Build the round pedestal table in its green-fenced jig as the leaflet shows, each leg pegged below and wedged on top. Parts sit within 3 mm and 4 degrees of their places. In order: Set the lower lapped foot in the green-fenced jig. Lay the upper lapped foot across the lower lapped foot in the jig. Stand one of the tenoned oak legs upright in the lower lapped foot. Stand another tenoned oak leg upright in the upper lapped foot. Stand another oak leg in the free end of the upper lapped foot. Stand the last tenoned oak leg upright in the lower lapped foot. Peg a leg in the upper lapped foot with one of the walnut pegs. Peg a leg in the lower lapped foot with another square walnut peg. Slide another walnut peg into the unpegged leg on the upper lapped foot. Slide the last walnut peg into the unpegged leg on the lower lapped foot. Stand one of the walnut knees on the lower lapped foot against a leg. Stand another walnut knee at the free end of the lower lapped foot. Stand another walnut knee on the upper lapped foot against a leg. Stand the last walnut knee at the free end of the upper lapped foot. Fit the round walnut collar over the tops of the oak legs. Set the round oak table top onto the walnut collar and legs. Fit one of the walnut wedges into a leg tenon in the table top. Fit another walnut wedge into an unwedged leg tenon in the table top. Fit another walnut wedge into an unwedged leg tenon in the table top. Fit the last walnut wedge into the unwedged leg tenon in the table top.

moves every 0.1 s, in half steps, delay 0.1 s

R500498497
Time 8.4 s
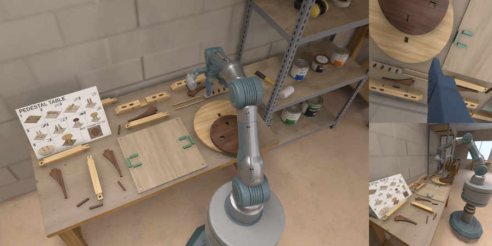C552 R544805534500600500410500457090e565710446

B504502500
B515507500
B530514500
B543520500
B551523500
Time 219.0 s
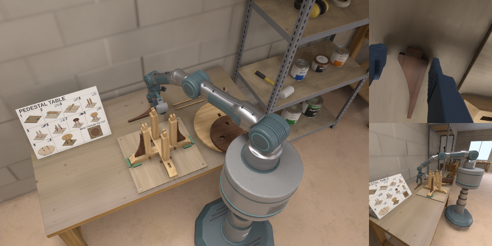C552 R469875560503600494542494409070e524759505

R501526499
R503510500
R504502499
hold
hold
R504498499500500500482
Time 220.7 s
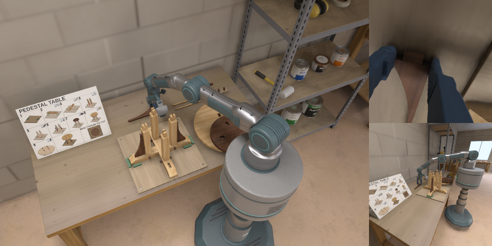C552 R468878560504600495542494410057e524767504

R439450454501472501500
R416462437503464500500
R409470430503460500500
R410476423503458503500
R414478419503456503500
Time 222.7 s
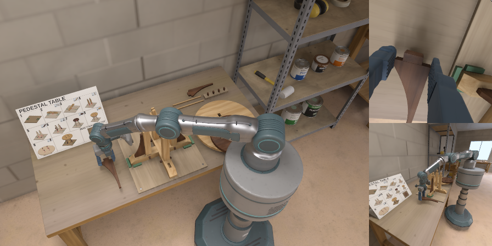C552 R416868466508600505590491543057e496762450

R537532391499450499500
R534530408499456499500
R526526430499466501500
R516516457499480501500
R510506481
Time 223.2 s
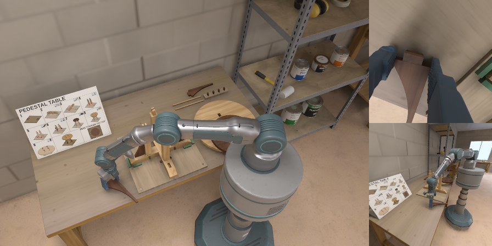C552 R423877442506600508567491573057e494752435

hold
hold
hold
hold
R503502500497500503500
R503506500494500506500
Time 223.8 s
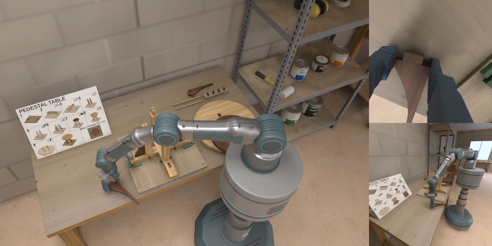C552 R423877441505600507566491574057e494752434

R503508500
R503506500
hold
hold
hold
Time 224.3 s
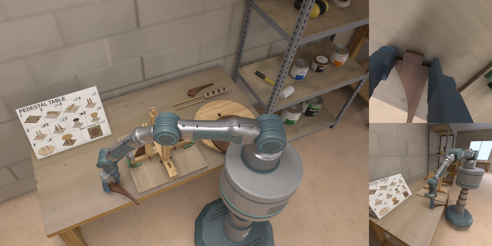C552 R423880441503600505567494574057e494753435

hold
hold
hold
hold
hold
R503498500500500500511
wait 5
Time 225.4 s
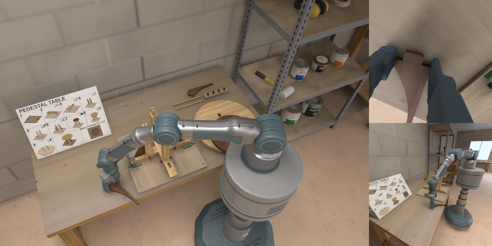C552 R423880441503600505567494574057e494753435

hold
hold
R506482500
R507458501500498500500
R515442490511490500500
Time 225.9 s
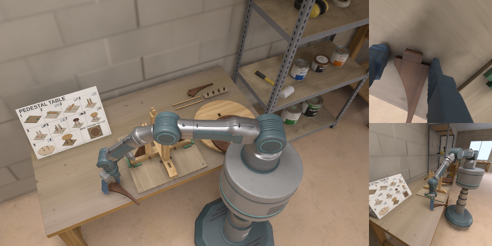C552 R424878441503600505566494574068e494752435

R534448468527478498500
R547460446540468497500
R552468439548462497500
R552474439549460498460
R552478439549460498460
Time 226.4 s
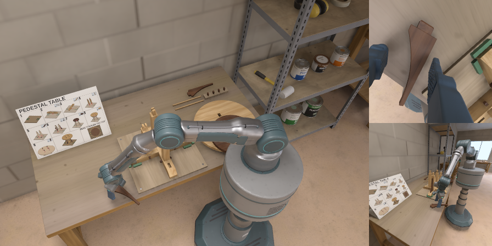C552 R433867431500594534547470583068e496736421

R549480441548460499461
R547482443548460499500
R547488446547460501500
R546492447548462502500
R543496453547462504500
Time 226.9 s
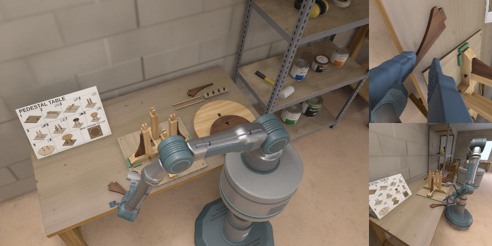C552 R445864416482573566517436575026e503735395

R540500456548462505500
R536508463547462506500
R535516470547462506500
R528522480547462506500
R522528488547462506500
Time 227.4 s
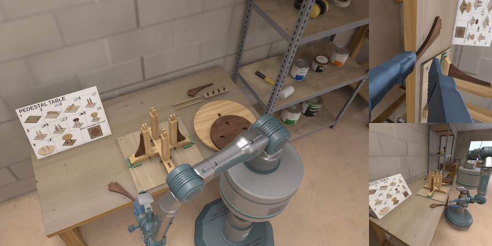C552 R454866406454539580500410544026e512750375

R518532496545464508500
R516534501545464508500
R510530504540468508500
R509524508531474505500
R504514507521482504500
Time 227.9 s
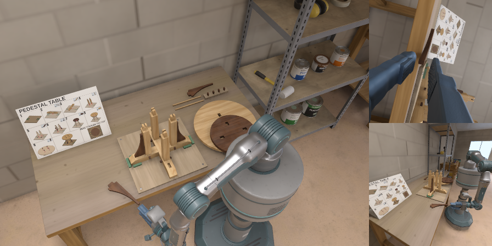C552 R458874405429506570498400506026e518775370

R504506504
R501500501
hold
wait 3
R500498503
R499498504
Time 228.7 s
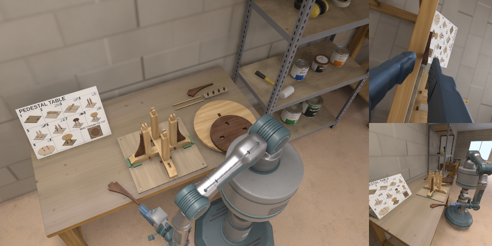C552 R458876406425501566499400500026e519782372

hold
hold
hold
R486498514501500501500
R469500529
R461500537
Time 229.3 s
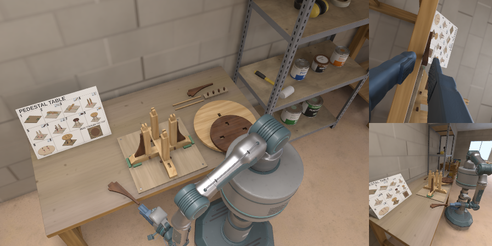C552 R457876407425500566499400499026e518782373

R462500533
R472500526
R482502519
R492500509
hold
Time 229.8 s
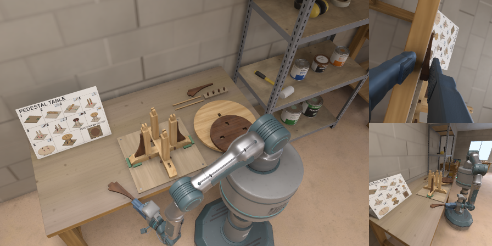C552 R448877415425500567499400499026e513784381

hold
R501498501500500500480
R501498501
hold
hold
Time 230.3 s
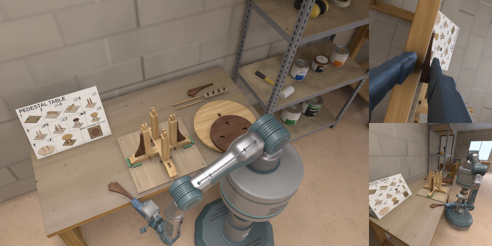C552 R448877415425500567499400499018e513784381

hold
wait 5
R503498497
hold
hold
hold
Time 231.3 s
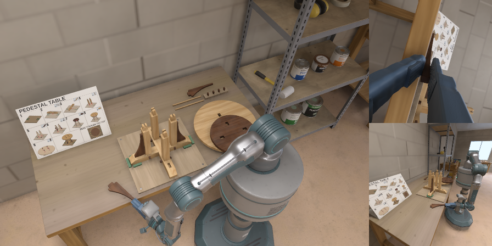C552 R448877415425500567499400499011e513784381

R501476501
R502450507499502501500
R498426528490512502500
R494418555479526502500
R490416579467536502500
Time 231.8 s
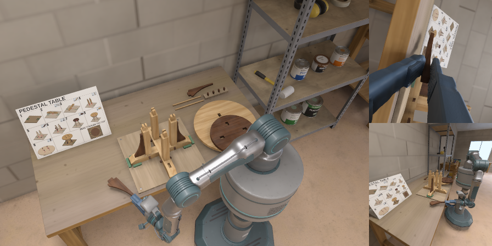C552 R448867418429503570499400504011e510775381

R490420593463542500500
R491426601462544502500
R494430600462546502500
R494434600460546503500
R494436598460544503500
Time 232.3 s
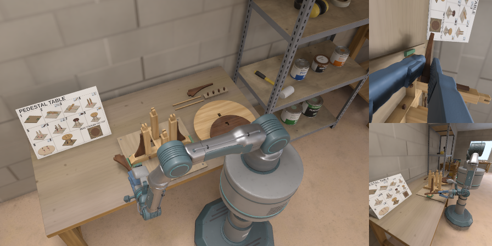C552 R445848442458529586508407535011e502742395

R494436598460544503500
R498438596460544503500
R498440596459542505500
R503444595458542506500
R505446595458542506500
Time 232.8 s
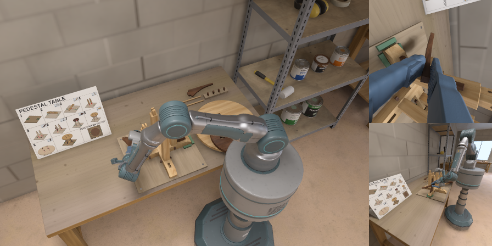C552 R444834467489560580530426560011e502717419

R508450592458540506500
R512456590459540508500
R518462587458540509500
R527472585459540510500
R536480580458540512500
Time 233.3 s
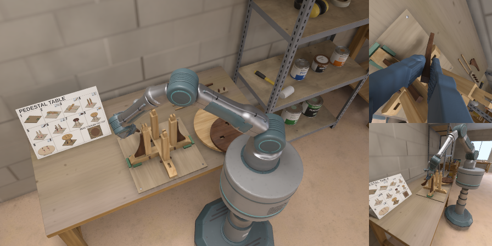C552 R446823491508586551558454568011e509702444

R545490574458540512500
R552494570456538513500
R564500563458538515500
R574504553461536517500
R573506537468532516500
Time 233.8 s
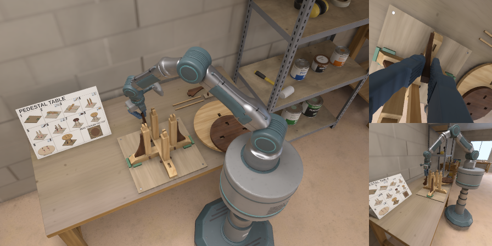C552 R459822510508599512583487554011e519697467

R560506522478524512500
R534502508489514506500
hold
R503498497
hold
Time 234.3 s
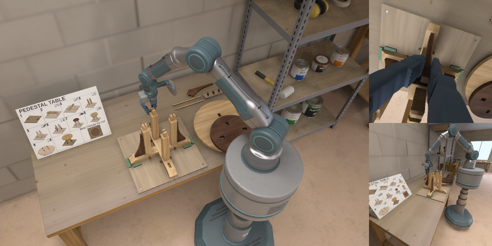C552 R469823515501600498591500542011e527693477

hold
hold
R504496499
R504496499
R504496499
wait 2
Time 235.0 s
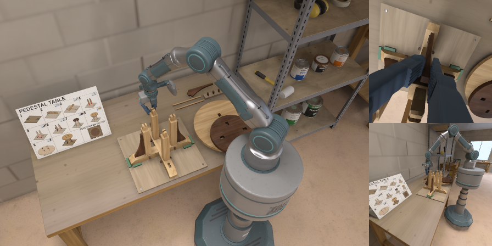C552 R469823514501600498591500542011e527693477

R501508499497500500500
R501518499
R503520500
R503516500
R503518497
R503520497
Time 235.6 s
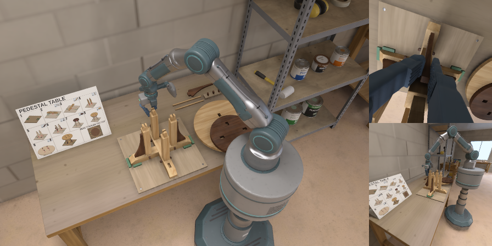C552 R469827515501600497591500542011e526696478

R501512499
hold
hold
hold
R503498500500500500513
hold
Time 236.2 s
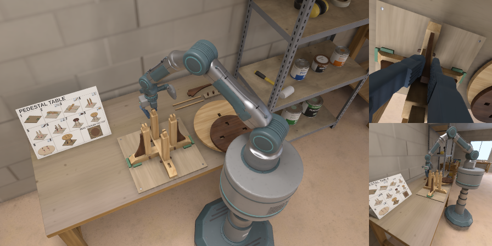C552 R469830514501600497591500542011e525698479

hold
R504496499
R504484499
R506462503
R509452514500504500500
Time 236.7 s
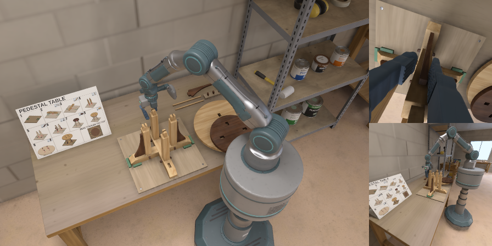C552 R469830514501600496591500542024e525698479

R517458531500512500500
R529490551500524497500
R542526572500538497500
R555552584500546497500
R561558587500548497500
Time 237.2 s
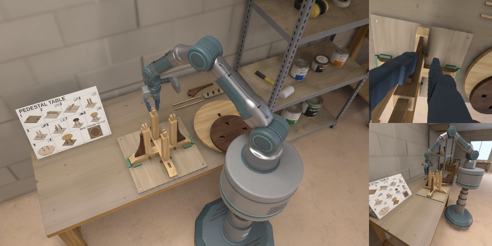C552 R474825525502600496596499527024e529696484

R562556585501548496540
R563556584503550497540
R563554587503550497540
R563552587503550497532
R563554587501548496500
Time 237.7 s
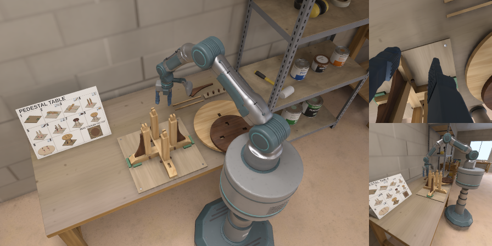C552 R490841547503600495598496482062e534709500

R563554584501548496500
R562554585503548497500
R563554584503548497500
R565554585503550497500
R565554585503550497500
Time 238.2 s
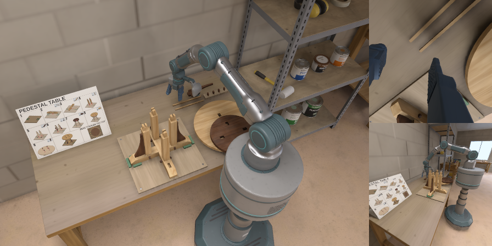C552 R506856570504600494581493442070e542726514

R562554583503548497500
R560552581504546499500
R553546571503542500500
R543534556503534500500
R529522534503522500500
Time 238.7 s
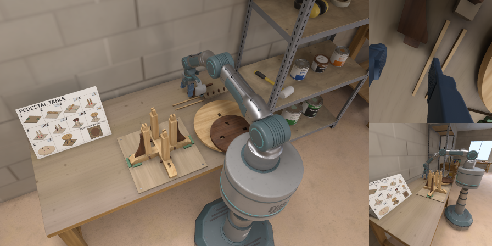C552 R522870591503600493549492413070e552750525

R513508513
hold
hold
R500496497501500499500
hold
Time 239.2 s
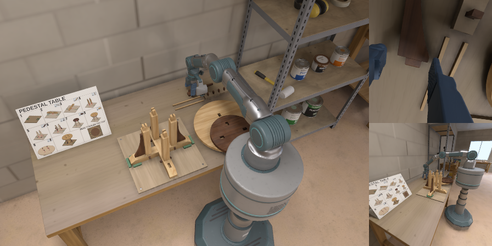C552 R525873596503600494541493409070e555756526

R500506497
R501522499
R500532500501500499500
R500528500
R499518499
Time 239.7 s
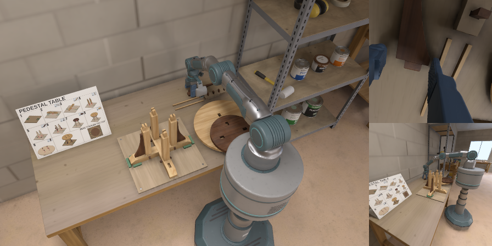C552 R525877596504600494540493409070e555762526

hold
hold
R503498497500500500482
hold
hold
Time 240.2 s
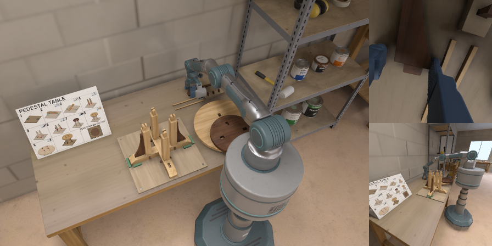C552 R525880596504600494540493409070e555765525

hold
hold
hold
R501498496500500500491
hold
hold
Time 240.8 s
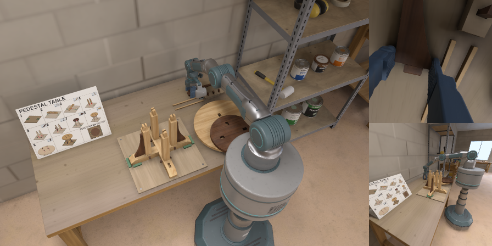C552 R525880596504600494540493409057e555765525

R501482496
R499462496
R489436492501506501500
R479424485501512501500
R466418478501518501500
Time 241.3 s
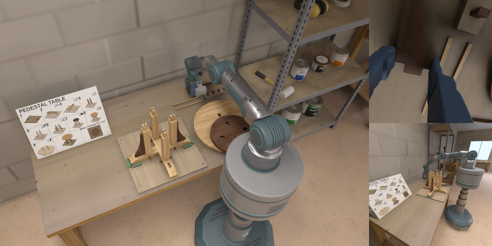C552 R524874596503600494539494408057e554757526

R457422472501520501500
R459436474501520501500
R470454479501516501500
R484476487
R496488496500502500500
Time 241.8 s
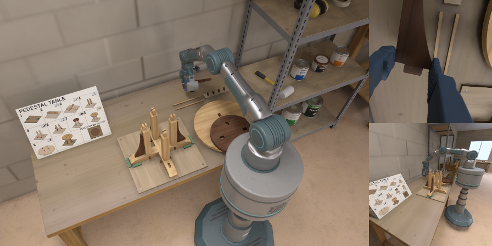C552 R515857591501600496524496403057e550739522

hold
hold
R503498497
hold
B498500500
B491502500
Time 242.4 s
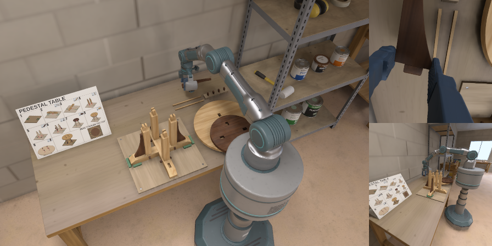C552 R514856590501600496523496403057e550738522

B482504500
B472506500
B462507500
B453509500
B446511500
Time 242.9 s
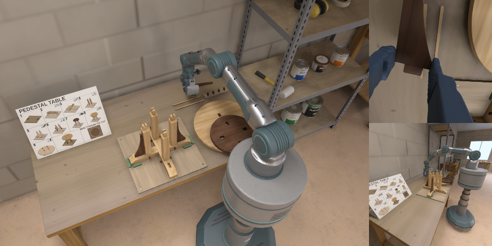C552 R517856580501600496523496403057e553737511

B441512501
B436513501
B432513501
B429514500
B429514500
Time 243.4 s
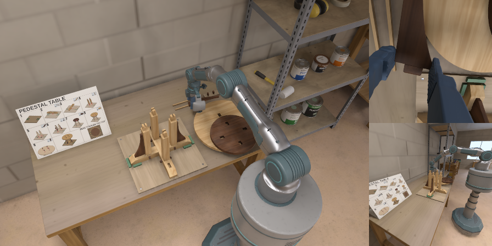C552 R525856549501600496523496403057e561737481

B430514500
B432513501
B436512501
B441511500
B448510500
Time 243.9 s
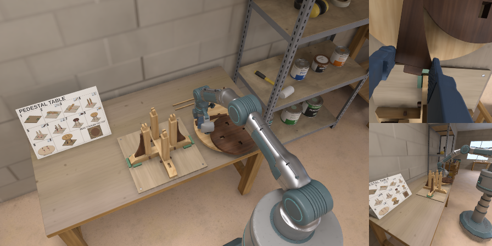C552 R535856514501600496523496403057e571738446

B455509500
B464508500
B473506500
B483503500
hold
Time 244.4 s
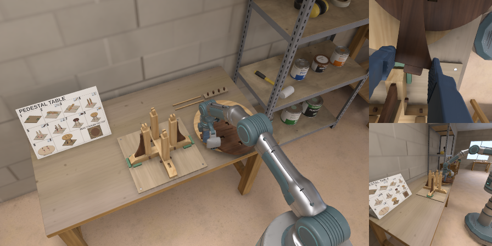C552 R541856492501600496523496403057e577738424

hold
hold
hold
hold
hold
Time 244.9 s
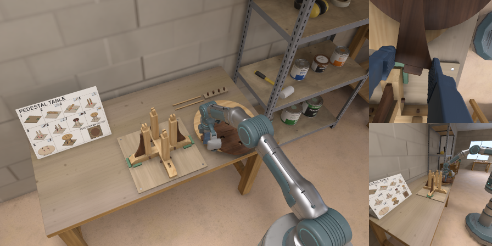C552 R542856491501600496523496403057e577738423

hold
hold
R487498482500510497500
R473502462499520496500
R454508441500530494500
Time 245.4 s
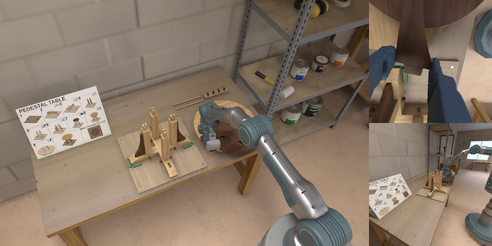C552 R540856489502600496518495402057e577738422

R443514430498538493500
R437524424497542494500
R438538426497542497500
R445554433497540503500
R454560444499534507500
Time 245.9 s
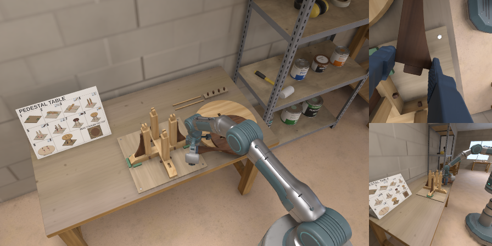C552 R525863472505600493484494402057e566738416

R464552459499526507500
R477538472499518507500
R489520486500510506500
R497506494500504503500
R501496499
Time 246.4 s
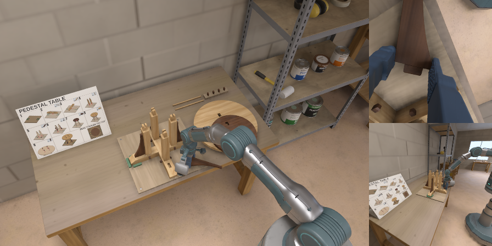C552 R518874464498600492466492406057e561744413

hold
hold
R504500499
R504506499
R503508500
R501506499
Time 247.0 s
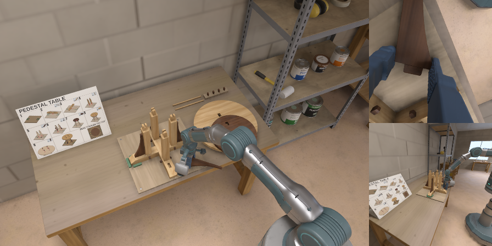C552 R518876464498600491466491406057e561745414

R501502499
hold
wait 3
R500498497
hold
hold
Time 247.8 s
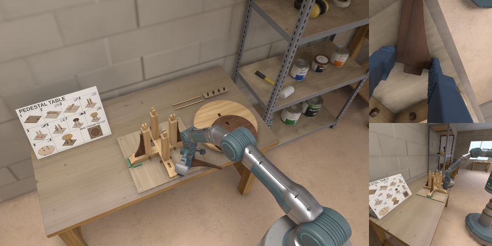C552 R518876464498600492466492406057e561747414

hold
R503498497501500501511
hold
hold
hold
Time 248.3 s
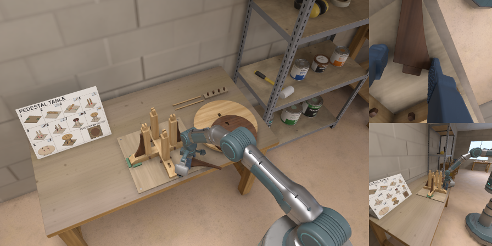C552 R517877463498600492466492406068e561746413

R501482499
R503458494500502500500
R515448490509512503500
R541458484524528507500
R559474482531538511500
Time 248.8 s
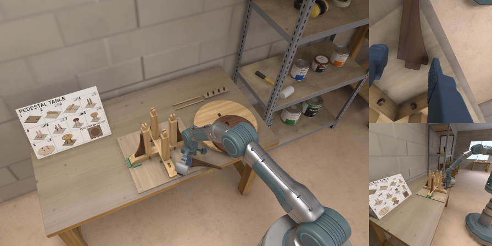C552 R519870462496600497461496408068e562738413

R561482484530536512500
R558488489524532512500
R559490488521534518460
R568486482516538532460
R569484478510538544460
